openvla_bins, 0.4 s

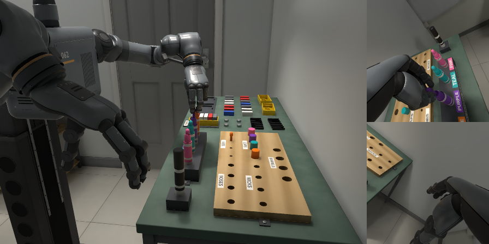R -118 65 411, 3 94 34, 99 3 -17, 96, tips 17 -13 122, 29 106 123, 6 107 125, -18 107 121. L 33 -47 902, 2 94 34, -23 -33 92, 8, tips 17 -34 123, 25 -59 124, 6 -57 124, -14 -43 56. Base. Camera 412, -3 -94 -34

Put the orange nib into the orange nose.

128 128 128 128 128 128 255 128 128 128 128 128 128 128 128 128 128 128 128 180 131 151 128 108 121 65 128 134 128 129 122 128 128 120 128 128 130 135 128 128 128
